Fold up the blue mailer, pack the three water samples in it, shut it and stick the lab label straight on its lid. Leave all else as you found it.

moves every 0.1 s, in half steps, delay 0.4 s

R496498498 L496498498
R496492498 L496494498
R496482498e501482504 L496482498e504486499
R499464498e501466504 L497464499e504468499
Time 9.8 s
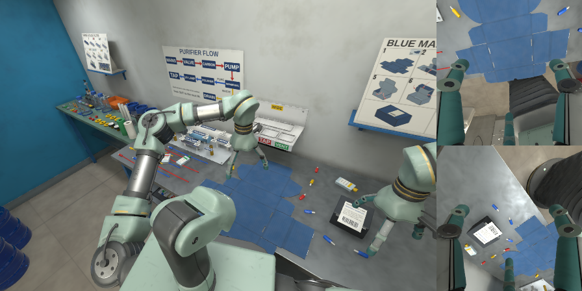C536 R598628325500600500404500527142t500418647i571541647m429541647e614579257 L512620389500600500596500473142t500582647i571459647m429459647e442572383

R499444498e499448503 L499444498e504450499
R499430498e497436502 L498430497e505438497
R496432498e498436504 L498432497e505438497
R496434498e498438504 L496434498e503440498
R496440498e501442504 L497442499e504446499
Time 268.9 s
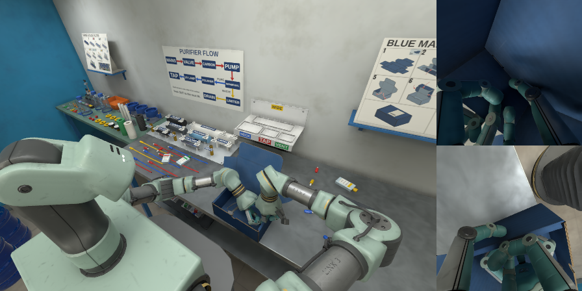C536 R533675365504600504400503508014t500486637i483489595m490505646e570603306 L532684368558559444465580548015t500508651i517491609m483491608e427650389

Lt500480487
L505492489497500495500t500479487
Rt500507502m507496497 Lt500479486
Rt500511501m514492491 Lt500478485
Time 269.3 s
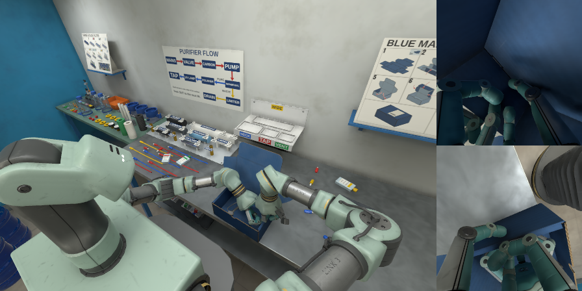C536 R533674365504600504400503508014t500486637i483489595m491505646e570603306 L532684368558559444465580548014t500507650i517491609m483491608e427650389

Rt500511501 L505490489t500478485
Rt500515497 Lt500478484
Rt500519491 Lt500477483
Rt500520489
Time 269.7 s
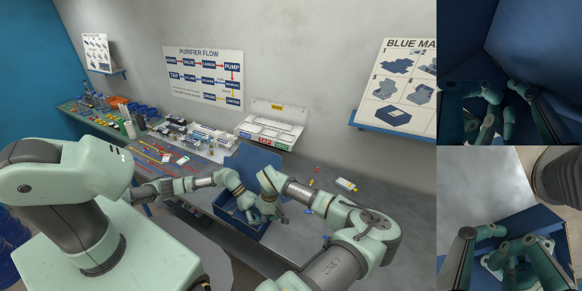C536 R533674365504600504400503508014t500486639i483489595m491505646e570603306 L531685368558559445464580548013t500505650i517491609m483491608e427650389

Rt500517491 Lt500476482
Lt500476482
Lt500476481
Lt500476481
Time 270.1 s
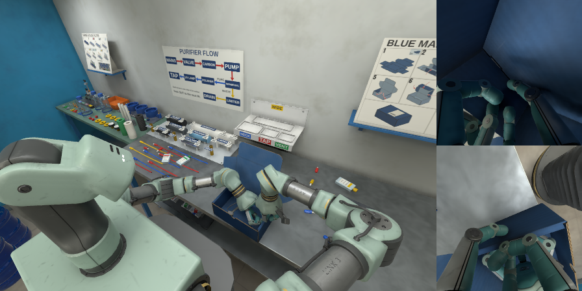C536 R534674365504600504400504509012t500489642i483489595m492508646e571603306 L531685368558560445464580548012t500504649i517491609m483491608e427650389

Lt500475480
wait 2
Rt500489501m501500500 Lt500475479
hold
Rt500489500 Lt500475479
Rt500490500i499502503m499500500 Lt500476479
Rt500499498i499505507m499500500 Lt500476479
Rt500503499i499506510
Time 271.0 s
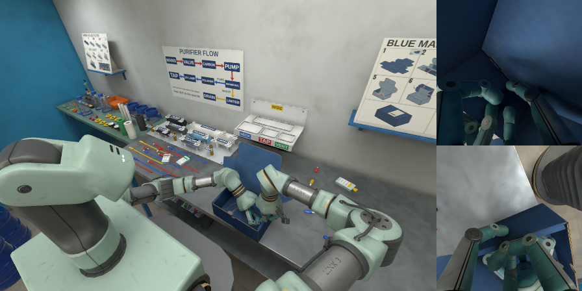C536 R533674366504600504400504508014t500487642i482489594m493508646e571603306 L531685368558560445464579549010t500501648i517491609m483491608e427649389

Rt500506499i500507512
Ri501508513 Lt500478482
Ri502509513 Lt500476480
Lt500478483
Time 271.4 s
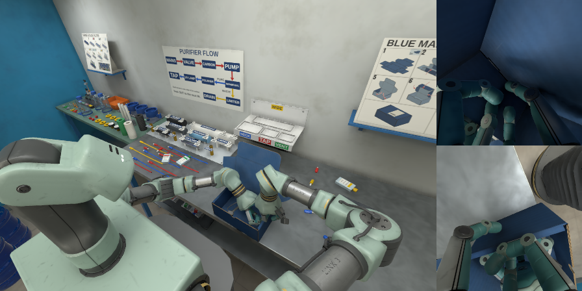C536 R533674366503600504400503508022t500476642i482488591m493508646e571603306 L531685368558560445464579549010t500500647i517491609m483491608e427649389

Rt500500501i502509512 Lt500477481
Lt500477482
Ri501508510
Ri500508508 Lt500478483
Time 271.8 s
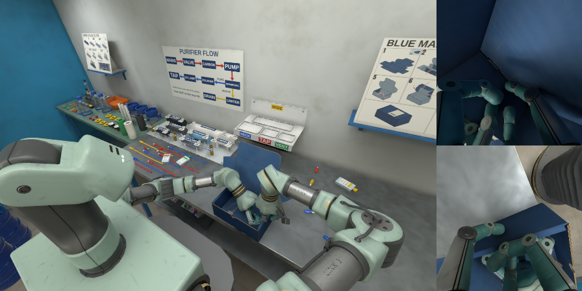C536 R533674366503600505400503508018t500482641i482489595m492509646e571603306 L531685368558560445463579549010t500500647i517491609m483491608e427649389

Ri500507507 Lt500479484
Ri499506506
R491510501502498503500i498506505 L506488491t500480485
R493512500507498510500i498505504 L503488493
R493512500511498512500 L501490494t500480485
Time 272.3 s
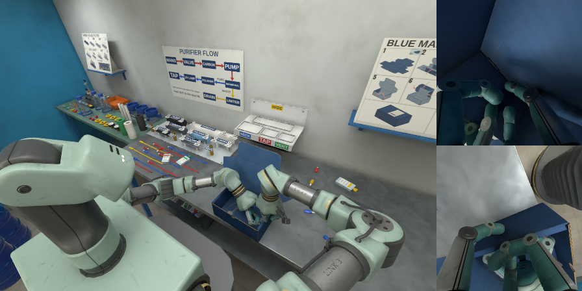C536 R534673366503600505400503508018t500482642i482490596m492509646e571603306 L531685368558560445464580549010t500500648i517491609m483491608e427650389

R494512499512500514500 L498490494t500481485
Lt500481486
R494510502505500507500i501503507
Ri503502508 Lt500481486
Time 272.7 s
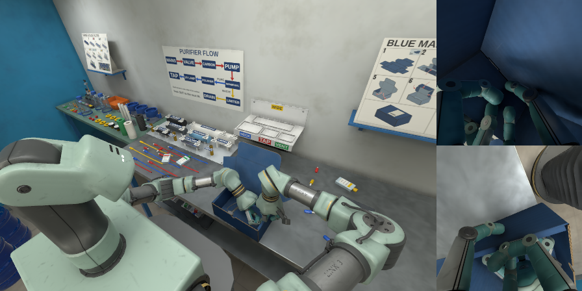C536 R533674365501600506400500508018t500482642i481490595m492509646e571604304 L531685368558560445464580548010t500500648i517491609m483491608e427650389

Ri505500508 Lt500482486
Ri507499509
Ri507498509
hold
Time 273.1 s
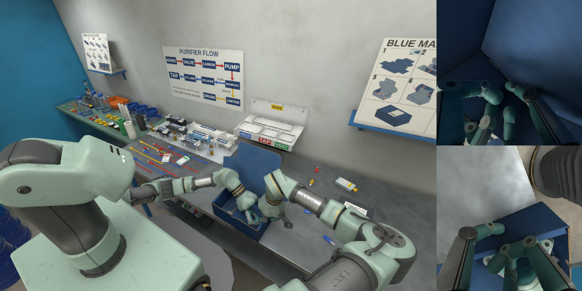C536 R533674365495599512400494508019t500482642i480491594m492509646e573607300 L531685368558559445464580548010t500501648i517491609m483491608e427650389

Rt500500498i504500508
Rt500498498i501503507
R499498498500500500500t500497498i498505506 L499496498500500500500t500482486
Rt500500498i496505504
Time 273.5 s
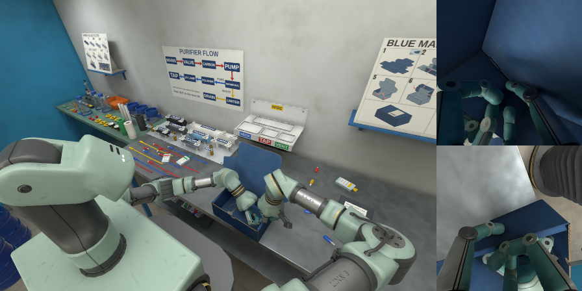C536 R533675366494599512401493507018t500482642i483488595m492509646e573607300 L531685368558559444465580548011t500502649i517491609m483491608e427650389

Rt500502500i496505503
R494500502i495504500
Ri496504498 L499496496t500484488
R494502502t500500501i498503497 L499494496495500493500t500485488
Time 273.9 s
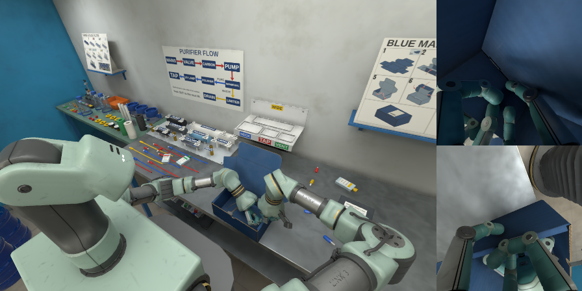C536 R533675366494599512401493508018t500480640i484488596m492509646e573607300 L531685368558559444464580548010t500501649i517491609m483491608e427650389

R491508501t500500501i502502498 L501490494493500490500t500486489
R491512501t500500501i505501501 L503486493491500487500t500487489
Ri508499505 L503486493491500487500
R493508500i508498509 Lt500487489
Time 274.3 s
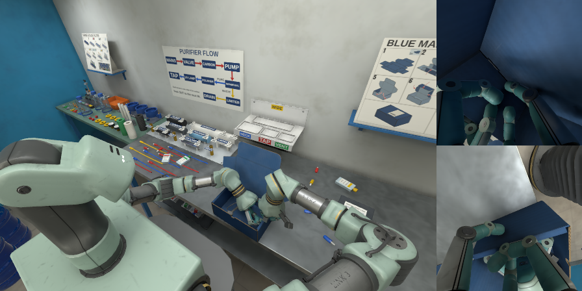C536 R533674366494599512401493508019t500482640i479490595m492509646e574607299 L531685368557561445463579549010t500499647i517491609m483491608e427649390

R494506499497500499500t500502498i507497513
Rt500503497i507498513
Rt500502497i504500511 Lt500482488
Ri501504510 L501490497t500481487
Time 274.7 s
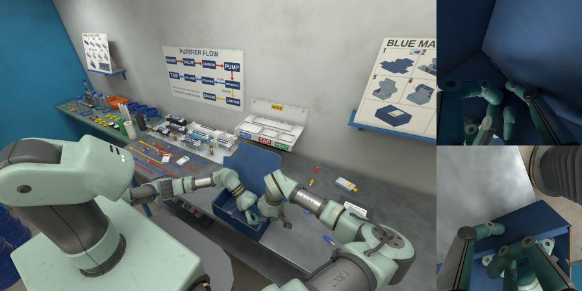C536 R532675366494599513401493508018t500482641i481491589m492509646e573607300 L531685368559559444465580548011t500502649i517491609m483491608e426650389

R497498499500500500500t500503497i498506508 L499496498500500500500
Rt500504496i497505506 L499496498t500480487
Rt500500502i496503500 Lt500480486
Ri495503498
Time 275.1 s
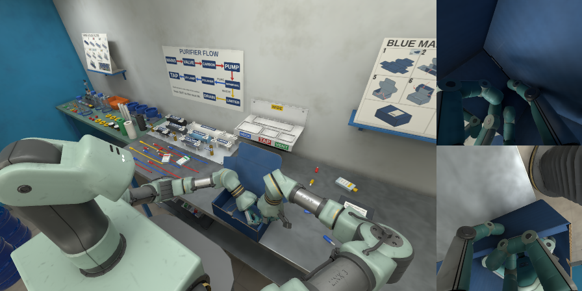C536 R532675366494599512401493508017t500482640i486487594m492509646e573607300 L531685368559557444466581547013t500505650i517491609m483491608e426651389

R494502502i495503498
Ri495504500
Rt500499501i498504504 Lt500484488
R494508502i501505508 L502490492494502492500
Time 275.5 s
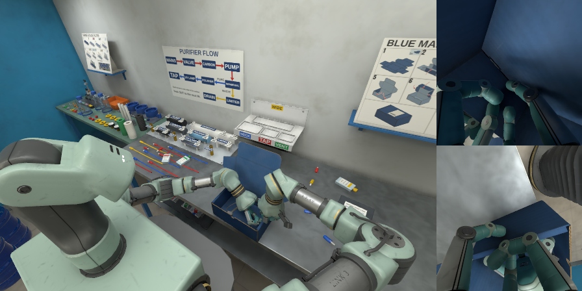C536 R533675366494599512401493508016t500485637i483488595m492509646e573607300 L531685368558559445465580548011t500502649i517491609m483491608e426650389

R493510500499498498500i504504511 L503488491493502490500t500485488
Ri506502511
Ri507500511 L504486492t500484488
Ri508499511
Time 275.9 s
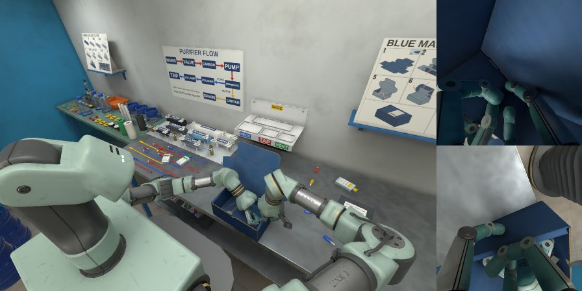C536 R533675366494599512401493508019t500483641i479490591m492509646e573607300 L531685368558560445464580548010t500501648i517491609m483491608e426650389

Ri507500512
Rt500503497 Lt500481487
Rt500502497i505504512 Lt500480486
Rt500508496i503507512m512489491
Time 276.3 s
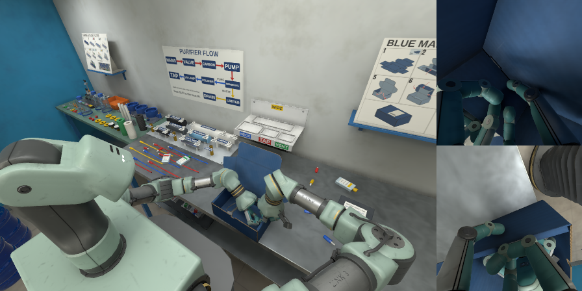C536 R533675366494599512401493508019t500482641i480489593m492509646e573607300 L531685368559558444466581548012t500504649i517491609m483491608e426650389

Rt500511494i501508512 Lt500479486
Rt500513493i500508511m512490491 Lt500479485
Rt500514493i500507510m511488490 Lt500478485
Rt500514493i499507508
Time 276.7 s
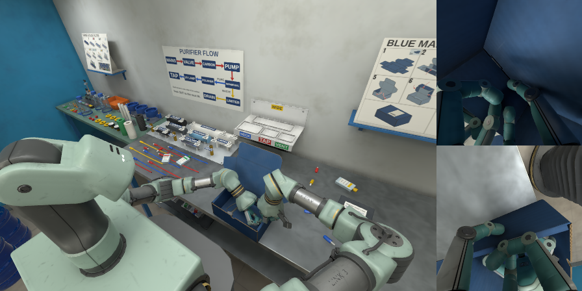C536 R533675366495599512400494508018t500482640i484487595m492508646e573607300 L531685367559557443466581547013t500505650i517491609m483491608e426650389

Ri498507507
Rt500512493i498506506 Lt500478484
Rt500510494i497505504 Lt500478484
Lt500477484
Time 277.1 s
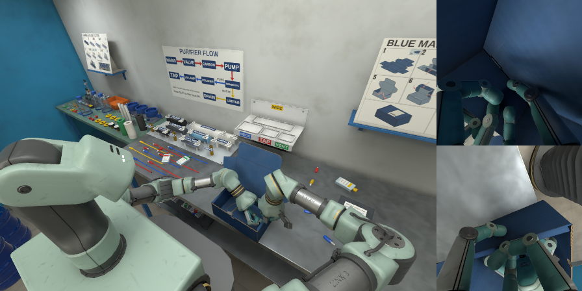C536 R533675366494599512401493508013t500486639i482489596m495507644e573607300 L531685368559558443466581547012t500504650i517491609m483491608e426650389

hold
Lt500477483
Lt500477483
hold
Lt500476483
hold
L498488501498500494500
L484488511501500497500t500476482
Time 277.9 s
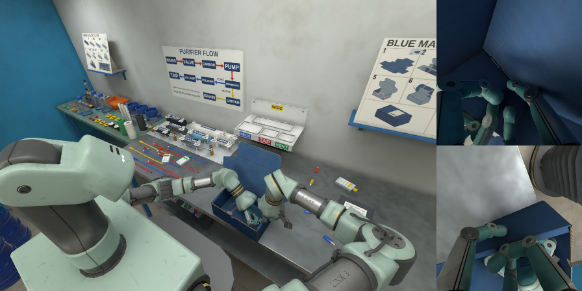C536 R533675366495599513401494508014t500487639i480491594m494507644e573607300 L530685368559558444466581547012t500504649i517491609m483491608e426650389

L468486527504500502500
L455482541510500510500
Rt500498501i505496502 L453482545511500512500
Rt500496499i506497502 L465478534508500509500
Rt500495499i508498501 Lt500505504
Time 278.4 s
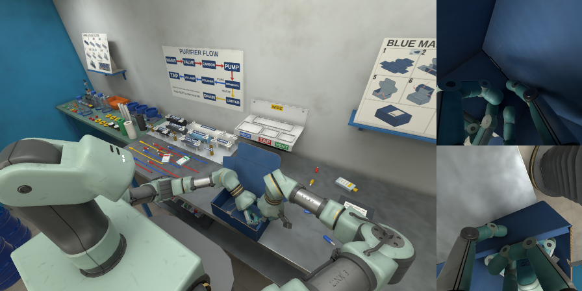C536 R532675366494599513401493507014t500488639i478492594m494508644e573607300 L530685368559559444465581548011t500502649i517491609m483491608e425650389

Rt500496499i508498503 Lt500517513
Rt500501497i507498506 Lt500518513
Rt500507496i505499510 Lt500512507
hold
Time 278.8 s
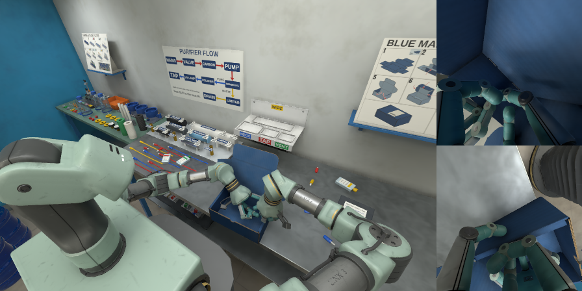C536 R532676366494599512400494507014t500485639i481489593m495505644e573608300 L523683374555565447461576552023t500480632i517491609m484491608e421646394

R499502498503500498500
R496510498509498492500t500510499i494503502
R496518498511496488500t500516496i493502500
R496526498t500517493i492502499 Lm499500501
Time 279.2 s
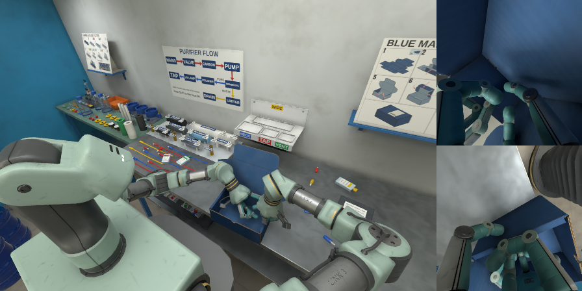C536 R532676366494599511400494507012t500482638i486487593m496503643e573608301 L523683375555565447461575553010t500499646i517491609m484490608e421646394

R493532497t500520490i494503501
R492538498501498497500t500518490i497504504
R491540497t500516491i501505508 Lm500500499
R489540498 Lm500500499
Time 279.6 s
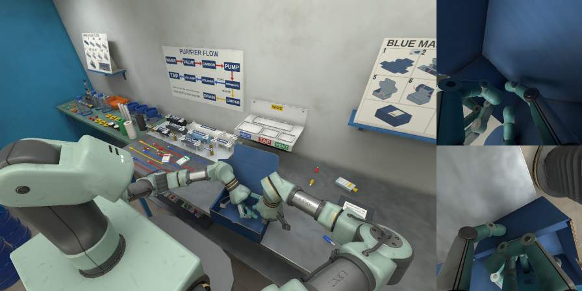C536 R533676366499599516400498507014t500485639i481488592m495506643e573608300 L523683374555565447461575553009t500500646i517491609m484491608e421645394

R489540498t500499500i508500504
Rt500499498i509499503
Rt500497498i509499503
Ri508499503
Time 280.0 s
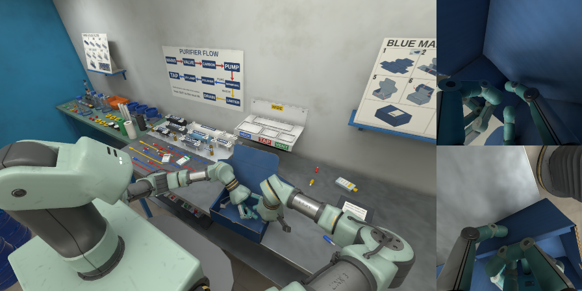C536 R533677366500598518400499506016t500488639i477490592m495508643e573609300 L523683374555565447461575552010t500500646i517491609m483491608e421645394

Rt500506496i507500507
R501530494t500513493i505501511 Lm500500501
R501510494
R503500498 L503500505500502500500
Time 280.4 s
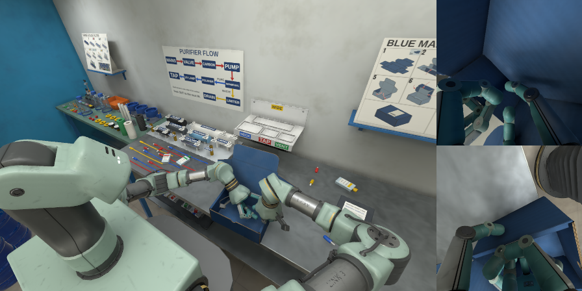C536 R532677366499599515400498506015t500481639i481487587m496503642e572609301 L523683374555565447461576552010t500500646i517491609m483490608e421646394

R506498505506504498500 L511500512500504500500
R511498512506506498500t500509498i502505510 L516498520500508500500
R516498520506508498500t500515495i502507513 L520498525498510501500
R515500521t500518492i501508513 L519498524m499501500
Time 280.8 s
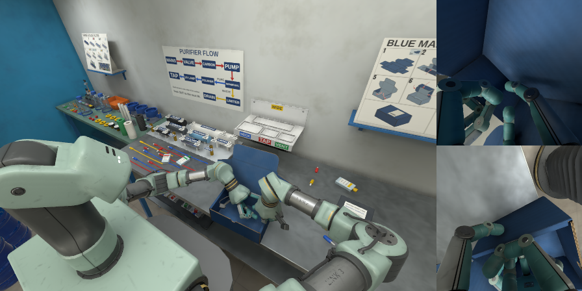C536 R532677367499599514400498506015t500481639i481487588m497503642e572608302 L523683375555565447461576552010t500500646i517491609m484490608e421646394

R510500515503504498500t500520490i502508513 L512498518498506501500
Rt500517491i503506513 L506498508
Rt500513492i506503513
Lm499501499
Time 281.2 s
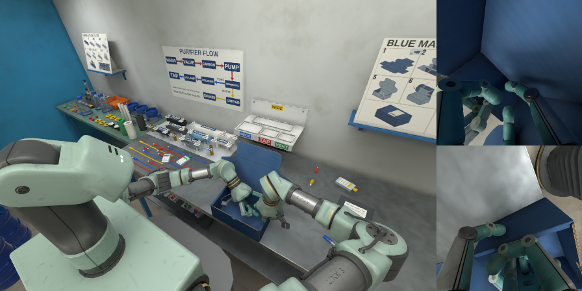C536 R534677368500599515401499510013t500485640i481490593m496507643e572608302 L525683378553565446463576554009t500500646i517491609m484490609e424644395

hold
hold
Rt500489499i504495501m493504499
Rt500490500m492502500
